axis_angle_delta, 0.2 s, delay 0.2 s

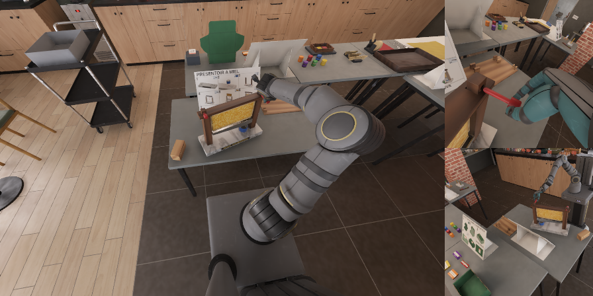R 563 -164 286, 39 9 -92, 25 -97 1, 5, tips 13 27 104, 13 52 105, 6 37 53. Base. Camera 9 148 772, 54 -8 -84, -15 -99 0

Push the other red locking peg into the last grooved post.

position: 1.3 0.4 -0.1; rotation: 0.15 0.82 -0.56 0.5; gripper: 0.0; thumb: 0.1 1.3 -0.4; index: 0.1 -1.2 -0.4; middle: 0.0 0.0 0.1
base: 0.0 0.0 0.0
